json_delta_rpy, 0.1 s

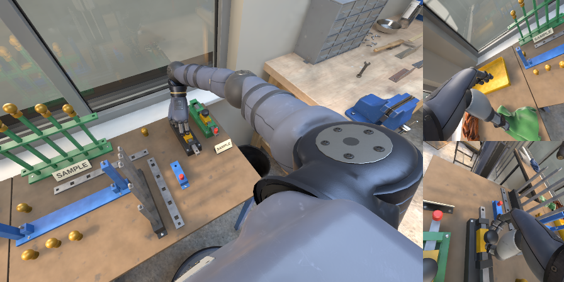R 547 -311 98, 0 0 -100, -75 66 0, 25, tips 15 27 124, 24 68 125, 6 67 124, -10 42 56, -22 42 51. L 380 479 345, 0 0 -100, -100 0 0, 96, tips 15 12 123, 21 -106 124, 4 -106 125, -13 -107 122, -28 -104 102. Base. Head -42 54. Camera 104 -49 709, 43 -39 -81, -68 -74 0

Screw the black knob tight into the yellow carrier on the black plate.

{"right": {"rotation": {"roll": 0.2, "pitch": 0.2, "yaw": -11.4}, "grip": 0.11}}
